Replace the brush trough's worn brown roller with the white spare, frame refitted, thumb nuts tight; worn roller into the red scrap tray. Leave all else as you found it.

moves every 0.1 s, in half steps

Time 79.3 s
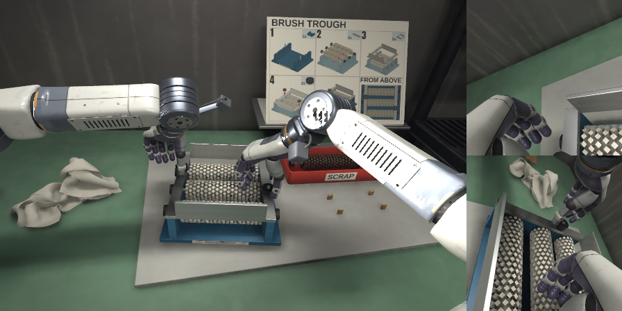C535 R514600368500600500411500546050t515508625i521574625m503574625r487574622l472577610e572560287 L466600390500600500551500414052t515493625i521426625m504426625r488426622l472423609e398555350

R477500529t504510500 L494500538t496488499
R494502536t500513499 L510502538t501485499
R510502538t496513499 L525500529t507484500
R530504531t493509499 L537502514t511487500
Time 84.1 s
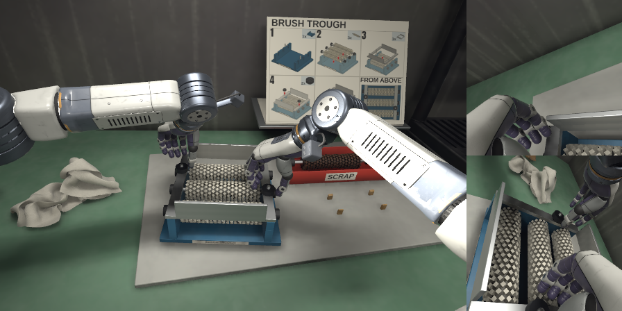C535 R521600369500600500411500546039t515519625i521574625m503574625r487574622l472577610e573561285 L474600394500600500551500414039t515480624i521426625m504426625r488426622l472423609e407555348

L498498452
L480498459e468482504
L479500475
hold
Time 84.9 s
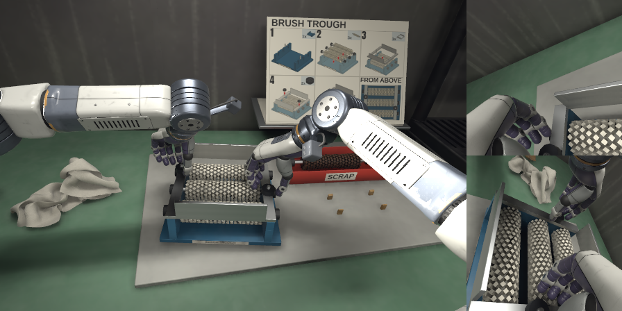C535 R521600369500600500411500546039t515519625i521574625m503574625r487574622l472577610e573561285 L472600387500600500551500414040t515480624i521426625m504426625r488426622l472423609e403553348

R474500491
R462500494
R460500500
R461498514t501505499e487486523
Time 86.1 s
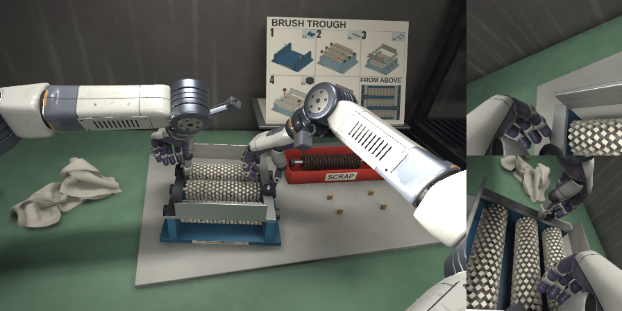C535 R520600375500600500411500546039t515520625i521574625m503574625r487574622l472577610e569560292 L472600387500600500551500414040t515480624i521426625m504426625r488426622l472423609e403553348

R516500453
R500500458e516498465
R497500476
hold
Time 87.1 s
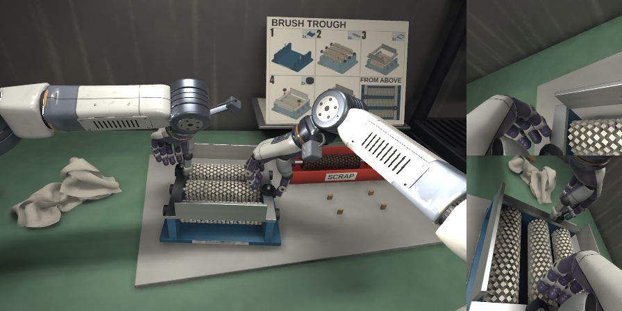C535 R521600369500600500411500546039t515520625i521574625m503574625r487574622l472577610e573560285 L472600387500600500551500414040t515480624i521426625m504426625r488426622l472423609e403553348

hold
hold
hold
R504498496500484500500 L502498496500486500500
R508498494500468500500t500506500i500495501m501495501r500494500l500496500 L506498492500470500500t500494500i500505500m500505500r500506500l500506500
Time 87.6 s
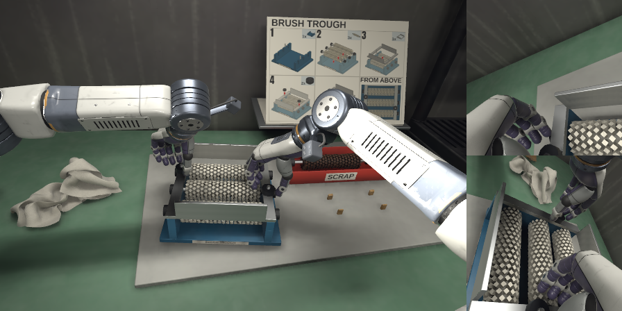C535 R521600369500600500410500543039t515520625i521574625m503574625r487574622l472577610e572561286 L472600387500600500554500416040t515480624i521426625m504426625r488426622l472423609e404553348

R508500496500460500500i500489501m501489501r500489500l500490500 L506500492500460500500t500496499i499502500m500500501r500505500l500505500
R506500498500460500500t500506500i500490500m500490500r500495500l500490500 L504502496500458500500t501481496i499509499m500504500l500505500
R500500500500460500500t500505500m500494500r500494500l500496500 L500500500500460500500t500497500i500504500m500504500r500506500l500505500
R500500500500466500500t500505500m500499499l500497500 L500500502500466500500l500505500
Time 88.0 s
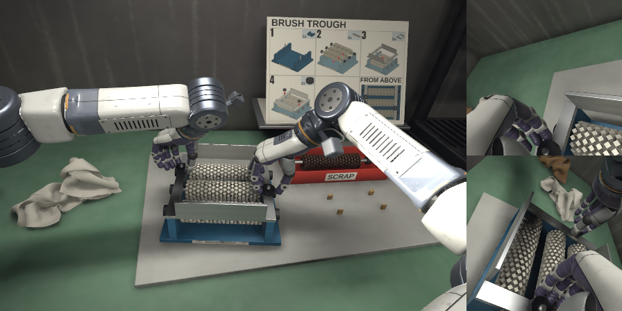C535 R522600368500600500401500516024t515526625i521566626m504565626r487567622l472567610e570562291 L473600386500600500575500434026t515471623i521432625m504430625r488431622l472429609e412555346

R502500500500494500500t501506498i500494498m500498499r500492500l500493500e496494506 L498500502500500502500t500506501i500498500m500505500l500505500
R502500500500528500500t502517495i499488497m500495498e511492477 L500500500500538502500m500504500e466484508
R500500498500566500500t503526490i499482494m500491497 L498498498500574500500t500499500i499500500m500502500
R500500498500592500500 L498498498500594498500t502479495i500511498m500503499r500501500l500501500
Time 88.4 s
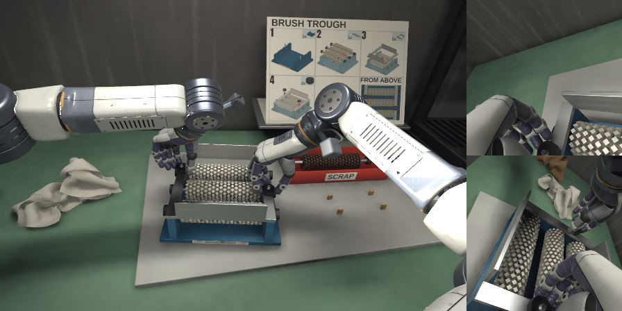C535 R522600368500600500405500530021t515529624i521565626m504564625r487559622l472561610e571561288 L472600387500600500562500421029t515476624i521431625m504434625r488436622l472434609e407553347

R498500498500602500500i499481494r500498500l500499500e525490437 L500500500500602500500t504462485i500520494m500508496
R498500500500604500500t504522493i499482495 L500500500500602500500t505456478i500524491m500511495
R498500500500602500500t503519494i499485495 L498498502500600500500t504459479m501512495e404510511
R498500500500598500500t503515496i499487496m501494498 L496498502500598498500t504460479i498523491m501514495r500502500l500502500
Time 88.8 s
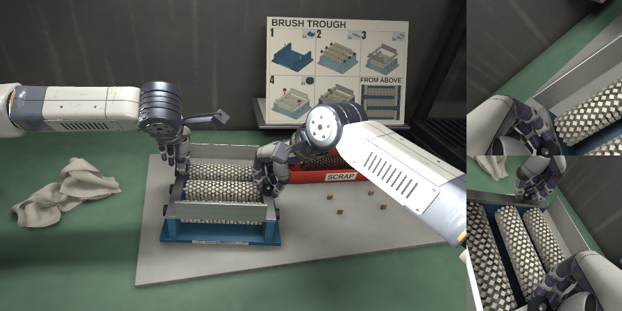C535 R522600368500600499446501584020t514529624i522565626m503564625r487557622l472560610e575559277 L472600386499600500496500400019t516469623i523435625m504434625r488437622l472435609e388554351

R498500500500598500500t503511497i499489497m501495499 L498498504500596498500t504462481i497522492e420522504
R498500500502598500500t503508498i499490498m501496499 L498498504500596498500t503465483i497520493m500513495
R498500502500600500500t503507498i499491498e480464535 L498500504500598498500t501471487i498517494m501511496
R498500502500600498500 L498500504498600498500t500475491i499515496m501509497
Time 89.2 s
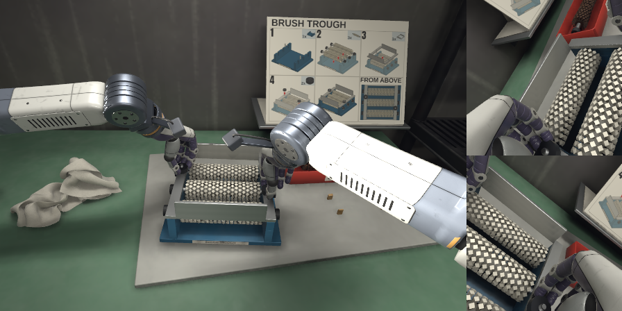C535 R521600368499600500509500600022t514528624i522565626m504565626r487557622l472560610e574554280 L472600386500600500435500424020t517469623i521435625m503435625r488438622l472437609e375559351

R498500502500602498500t502506499i499492498m500496499 L498500506498600500500t499481493i500512496m501507497
R498500502500602498500m500497499e450458575 L500500506500600500500t498483494i500511497
R500500502500604500500t503508499i499492498 L500500504500602498500t498486496i499509498m501505498
R500500502500606498500 L500500504498604498500t497484495i499509498
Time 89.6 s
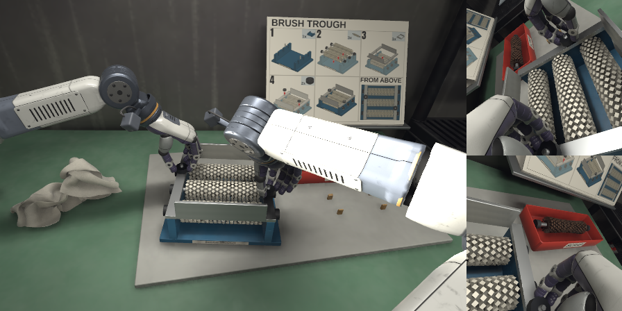C535 R522600368499600500571500570022t514527624i522565626m504564626r487557622l472560610e565546293 L472600386499600501401499483021t517470624i521435625m504435625r488438622l472437609e375568352

R500500502498606498500t503508498e432470578 L500500504498604500500t498478493i499512497m501506498
R498500502498608500500t503507498i499494498m500498499e423454568 L502500504498608500500i499513496
R500500502500600500500t503505499e423448554 L502500504498602500500t497479493
R500500500500578498500t504506499 L502500502498586500500t495480493
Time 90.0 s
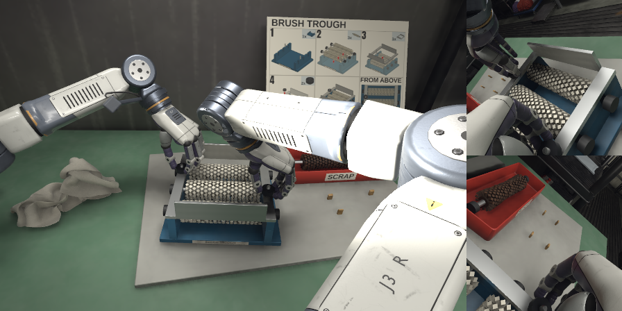C535 R522600369499600501600501507021t515528624i522563626m504566626r487557622l472560610e551539306 L472600387500600500414500551020t521469624i521433626m504435625r488438622l472437609e392570352

R500498498498552498500t502507498i499494498m500495498e459478524 L502500500500562500500t492482493e589472484
R500498496498526500500t502512497i499492498m500493498 L502500498500532500500t490483493
R498498496t502516496i499491498m500492498 L502500498500512500500t488483493
Rt503517495i499491497m500492497
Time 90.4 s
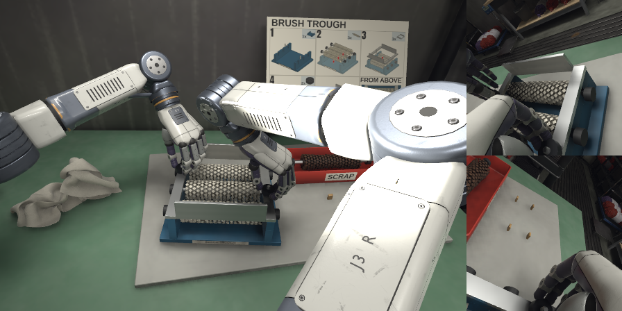C535 R522600369500600500599500483021t515528624i522562626m504566626r487557622l472560610e546536309 L472600387501600500431500573019t523468623i520433626m504436625r488438622l472437609e403567351

Rt503515496 Lt486482493i501515495
Rt502511497i499493498m500495498 Lt489484494i501513496m500504498
Rt501505499i500497499m500498499 Lt495493498i500505499m500502499
Rt500499500i500501500m500501500r500501500l500501500 Lt500501500i499499500m500499500r500499500l500499500
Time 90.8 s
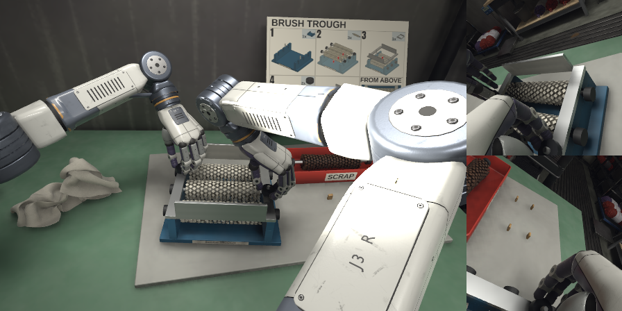C535 R522600369500600500599500483021t515528624i522563626m504566626r487557622l472560610e546536309 L472600387501600500432500573020t523469623i521432626m504436625r488438622l472437609e403567351

Rt500497500i500503500m500503500r500503500l500503500 Lt500503500i499497500m500497500r500497500l500497500
Rt500495500i500505500m500505500r500505500l500505500 Lt499505500i499495500m500495500r500495500l500495500
Rt500493500i499510500m500507500r500510499l500512500 Lt495508500i500494500m500493500r500489500l500490500
Rt500496500i499509499m500504499r500510500l500510500 Lt492508501i501498500r500491500
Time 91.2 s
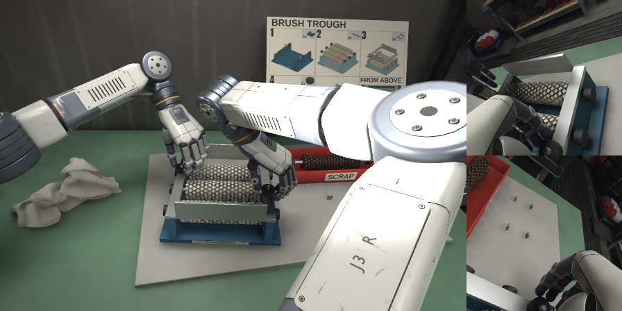C535 R522600369500600500599500483034t515522624i522571626m504572626r487564621l472568610e546536309 L472600387501600500432500573032t521475624i520427626m504430625r488431622l472429609e404567350

Ri499505499r500511500l500509499 Lt493505501
Rt500498500i500502500m500501500r500509500l500507499 L500498500t496505501i501498500m500496501r500495500l500495500
R500496500t500495500i500504500m500505500r500509500l500508500 L500494500t498505500i500495500m500494501r500494500l500494500
R500488500 L500488500i500495500
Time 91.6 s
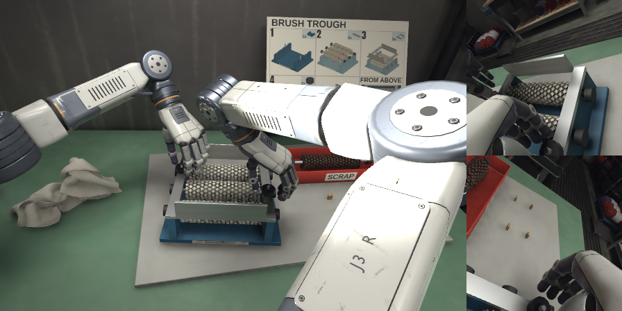C535 R522600369500600500599500483042t515519624i521576625m504575625r487576621l472578609e546536309 L472600387500600500432500573043t516482625i521424626m504424626r488423622l472422609e404567350

R500474500 L500474500m500497500l500497500e506472498
R500460500e491472488 L498460500e506460496
R500444500500494498500e483454481 L498444500498492500500e498452494
R500434498500484496500t500496500i500503500m500503500r500503500l500503500e485452477 L498436498496482498500t500503500i500497500m500497500r500498500l500497500e484458495
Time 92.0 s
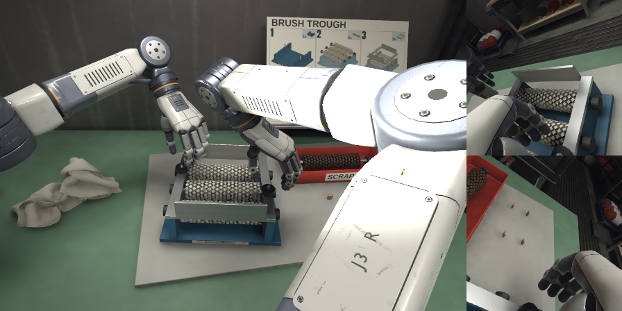C535 R522593369500600500599500484046t515516624i521578625m504578625r487578622l472580610e544531307 L472593387500600499431501572046t515484624i521422626m504422625r488422622l472420609e405560349

R502434498499470490500t500484500i500515500m500515500r500515500l501511499 L494434498494462492500t500515500i500486500m500485500r500486500l500486498e440468507
R504440496499456486500t500482500i500518500m500518500r500518500l500514498 L490438495493446488500t500518500i500482500m500482500r500482500l500484497
R506448496501446484500 L485448489491434486500
R510456492503442482500l500506497 L483456483493430484500
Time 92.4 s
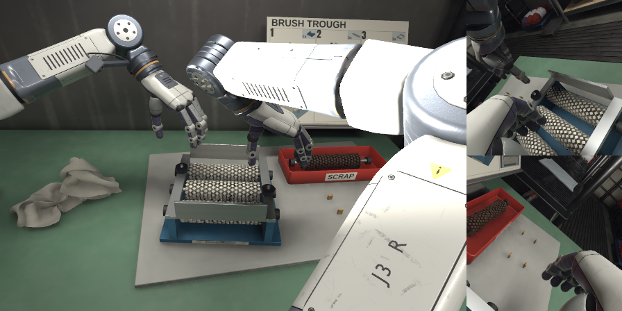C535 R523579368510600502598490517081t515499624i521595625m504595625r487596622l473593608e545524301 L470579385508600496409509540081t515501624i521405626m504405626r488404622l472404606e388555351

R513468489505444484500 L481468477495430482500e367490491
R519478487505444484500 L477476475497430480500e367482479
R523488485507444486500 L472488469499430480500
R525496483509444486500e561522429 L470496465501430482500
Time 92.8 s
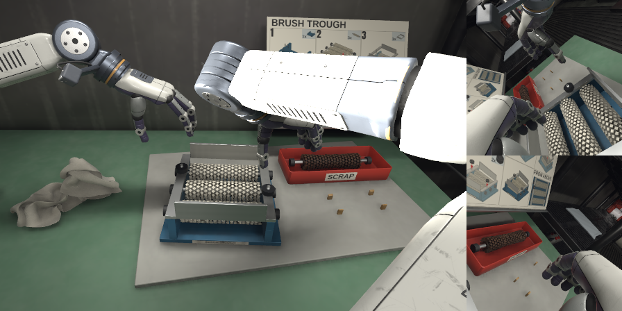C535 R527575366518598512582478552083t515498624i521596625m504596625r487596622l473593608e554524290 L466575380522598502403522493083t515502624i521404626m504404625r488403622l472403606e363552348

R529500483511446487500 L468498462501434484500
R529500483511450489500e570558428 L470498459503440484500e425428442
R531500482510452492500e571576430 L470500459505442486500e445418439
R531502482510454492500 L472502459505446488500e459440450
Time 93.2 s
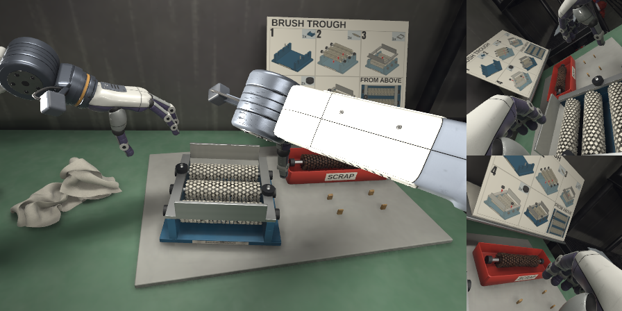C535 R533575363519595525557468576083t515498624i521596625m504596625r487596622l473593608e568535275 L460575373528595516417532455083t515502624i521404626m504404625r488403622l472403606e347539336

R531502482512456491500 L472502459505446488500e473484475
R531502482514452493500 L470502459507442488500e485498489
R533504480514448495500 L468500458511434487500
R537502478516444497500 L470498457513430489500
